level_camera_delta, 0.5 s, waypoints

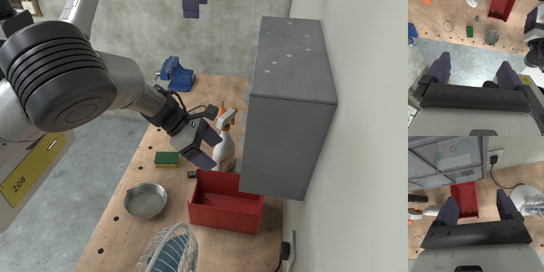R 16 521 525, 70 70 -15, -20 -1 -98, 76. L -21 263 791, 0 100 0, -20 0 -98, 94. Camera 908, 0 67 75, 100 0 0

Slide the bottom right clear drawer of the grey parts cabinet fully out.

R547555512497500486496 L500500500
